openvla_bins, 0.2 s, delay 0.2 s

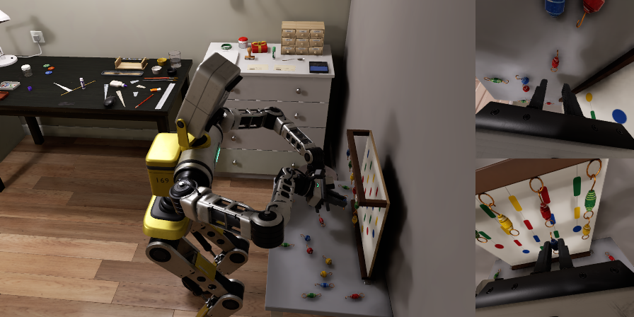R 349 143 1383, 92 37 15, -12 61 -78, 14. L 328 194 1601, 17 98 7, 99 -17 -3, 30. Base. Camera 1205, -3 -80 -61

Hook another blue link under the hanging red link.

128 128 128 128 128 128 21 128 130 130 127 123 130 70 128 128 128
